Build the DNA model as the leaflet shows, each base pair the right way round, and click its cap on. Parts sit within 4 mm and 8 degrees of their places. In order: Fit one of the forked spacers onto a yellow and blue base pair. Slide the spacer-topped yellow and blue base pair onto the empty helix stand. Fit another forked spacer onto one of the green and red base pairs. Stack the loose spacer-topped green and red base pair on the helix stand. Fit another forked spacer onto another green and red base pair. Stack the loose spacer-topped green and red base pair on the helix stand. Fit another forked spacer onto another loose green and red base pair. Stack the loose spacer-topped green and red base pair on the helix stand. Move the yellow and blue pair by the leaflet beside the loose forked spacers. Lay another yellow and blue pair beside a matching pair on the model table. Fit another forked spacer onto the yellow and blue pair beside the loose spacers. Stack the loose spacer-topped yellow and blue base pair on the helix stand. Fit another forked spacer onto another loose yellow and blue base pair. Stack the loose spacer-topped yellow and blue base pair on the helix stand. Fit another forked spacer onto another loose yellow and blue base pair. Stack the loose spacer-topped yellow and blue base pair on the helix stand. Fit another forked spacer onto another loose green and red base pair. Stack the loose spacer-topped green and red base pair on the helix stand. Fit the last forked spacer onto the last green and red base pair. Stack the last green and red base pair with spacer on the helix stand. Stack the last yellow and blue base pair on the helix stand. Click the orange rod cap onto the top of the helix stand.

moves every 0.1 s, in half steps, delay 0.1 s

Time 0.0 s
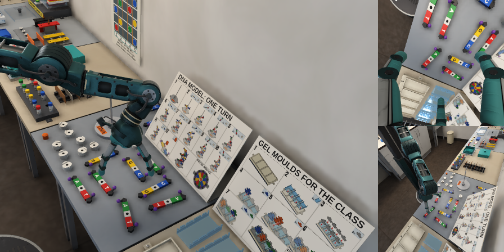C538 R469707467500600500583500555148t500416653i573542653m427542653e420631475

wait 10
R500502500t500506500i495497500m505497500
R500504500t500512500i490494500m510494500
R498504499t500511500i490494500m510494500
R500502500t500509500i491495500m509495500
Rt500506500i491495500m509495500
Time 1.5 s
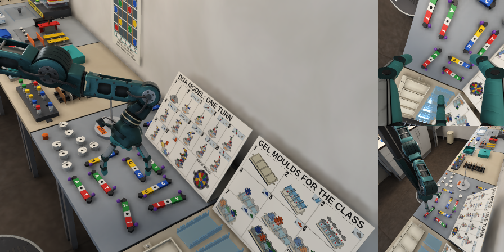C538 R469707467500600500583500555128t500428653i562536653m438536653e420632475

Rt500505500i491495500m509495500
Rt500505500i491495500m509495500
Rt500507500i491495500m509495500
Rt500508500i490494500m510494500 B500500497
Rt500508500i490494500m510494500 B500500490
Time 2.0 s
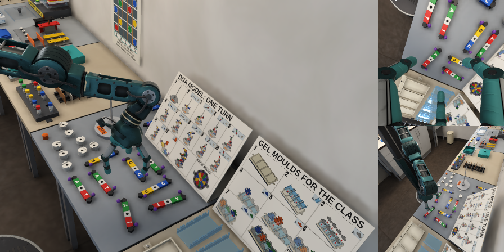C538 R469707467500600500583500555100t500438653i549528653m451528653e419632475

Rt500508499i490494498m510494498 B500500478
Rt500508500i490494493m510494493 B500500466
R499500496t500508499i490494488m510494488 B500500456
Rt500510499i490494486m510494486 B500500447
Rt500512493i496498493m504498493 B500500439
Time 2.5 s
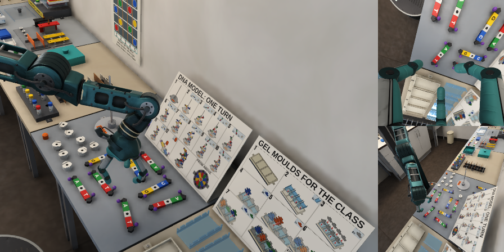C538 R468707451500600500589500546066t500451652i532518644m468518644e420632466

Rt500511490i497498495m503498495 B500500431
R500500498t500511487 B500500426
Rt500508495i496498497m504498497 B500500421
Rt500506501i490494495m510495495 B500500418
Rt500498501i500500501m500500501 B500500416
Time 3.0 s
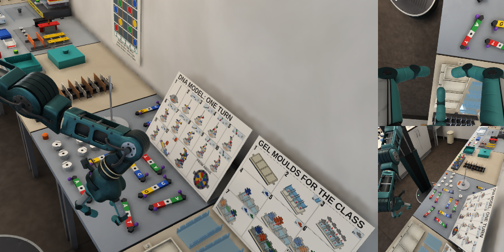C538 R461707413500600500598500522045t500468640i526515636m474515636e418632441

Rt500500496i502501501m498501501 B500500417
Ri505503502m495503502 B500500418
B500500421
B500500426
Rt500500499 B500500432
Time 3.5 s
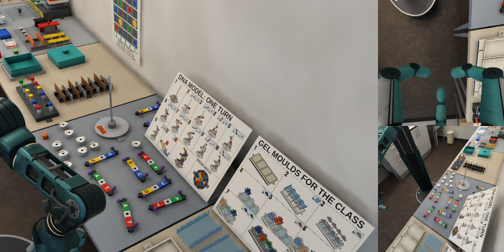C538 R440708374500600500600500493045t500469637i527515636m473515636e408632413

B500500438
R501498502 B500500447
B500500457
B500500467
R502500503 B500500478
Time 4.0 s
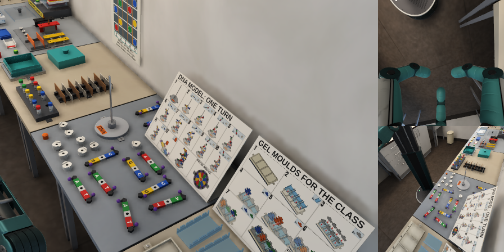C538 R421707352500600500596500473046t500469636i527515636m473516636e396632395

B500500489
R504500502 B504500498
B514500504
B527500507
B540500510
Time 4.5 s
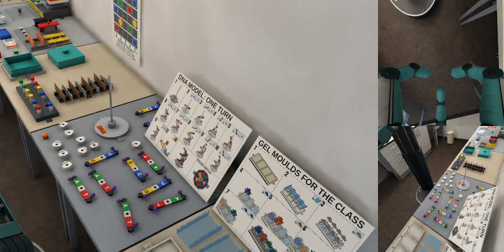C538 R421707349501600500596499471046t500469636i527515636m473516636e395632392

B551501512
B559501514
B564501513
B567501513
B567501514
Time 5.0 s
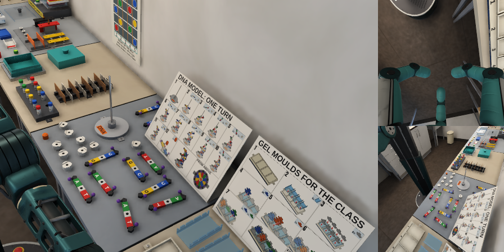C538 R454707345500600500597500475046t500469636i527515636m473516636e423632388

B563501514
B557501512
B549501510
B539500507
B527500505
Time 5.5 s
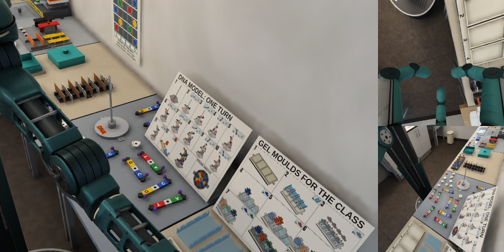C538 R489708344500600500598500480046t500469636i527515636m473516636e457632384

B513500503
B502500506
B497500513
B494500525
Re500490500 B493500537
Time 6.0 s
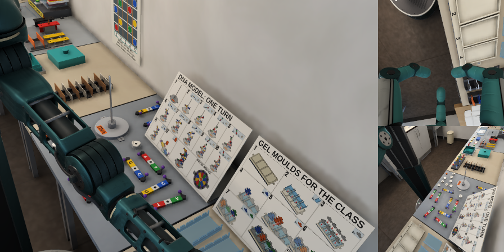C538 R495707346500600500598500482046t500469636i527515636m473516636e465632385

R506502503 B491500549
B489499558
B487499566
B486499572
B485499577
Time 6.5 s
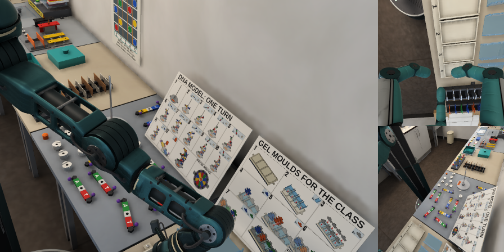C538 R507708370500600500600500502046t500469636i527515636m473516636e469632401

R501498502 B484499581
R502500502 B484499582
B484499583
B485499581
B485499577
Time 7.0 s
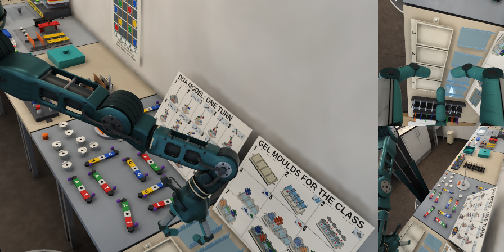C538 R515708409500600500595500530046t500469636i527515636m473516636e470632427

B486499571
R500500498 B487499563
B490499554
B492499544
R500500498 B494499533
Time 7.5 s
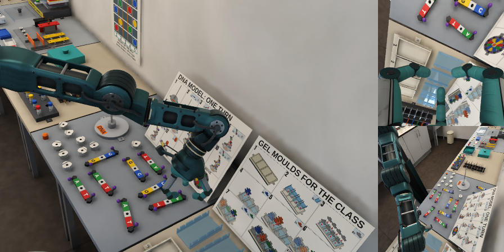C538 R513707441500600500586500551046t500469636i527515636m473516636e465632449

B495500521
R501500496 B498500510
hold
hold
hold
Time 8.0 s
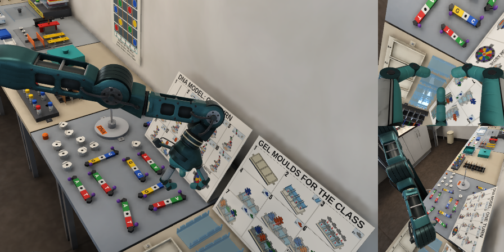C538 R512707448500600500583500556046t500469636i527515636m473516636e463631455

hold
hold
E501500
E517498
E545496
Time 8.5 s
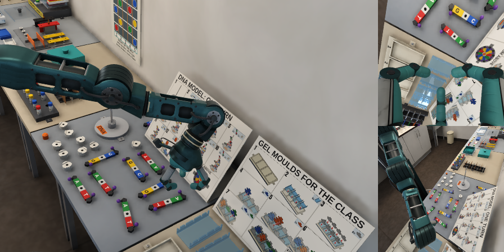C538 R512707448500600500583500556046t500469636i527515636m473516636e463632455

E579493
E603490
E610490
E594491
E562494
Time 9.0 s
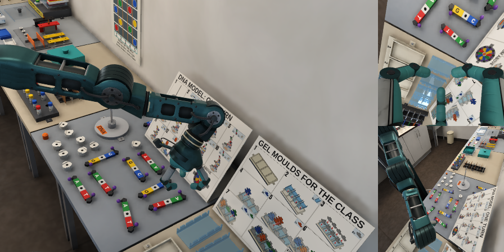C538 R512707448500600500583500556046t500469636i527515636m473516636e463632455

hold
hold
hold
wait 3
R500498500
R500490500e500490500
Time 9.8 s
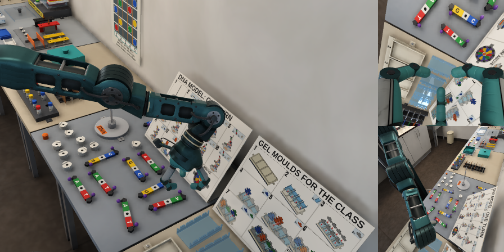C538 R512707448500600500583500556046t500469636i527515636m473516636e463632455

R500474500e500474500
R500462500e500462500
R497464500e500464500
R497476500e500476500
hold
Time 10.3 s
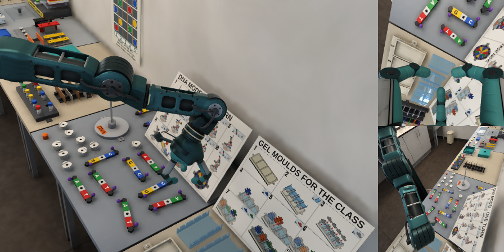C538 R512701448500600500583500556046t500469636i527515636m473516636e463625455

hold
hold
hold
hold
R496512501500502500500
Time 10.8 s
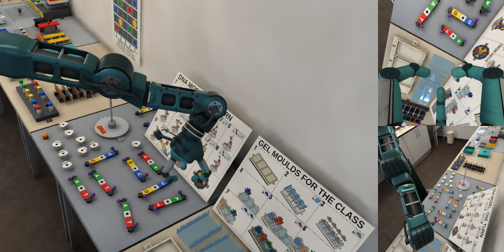C538 R512700448500600500583500556046t500469636i527515636m473516636e463624455

R491528502500506500500
R481556503500510500500
R473580505500514500500
R461598506500520500500e475574498
R452604511500526500500e466586497
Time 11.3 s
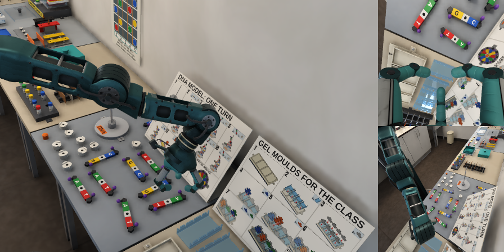C538 R507713449500600500587500549046t500469636i527515636m473516636e461631455

R443604519500532500500
R441600529500534500500
R439590543500540500500
R445576556502544499500
R453558578502550499500
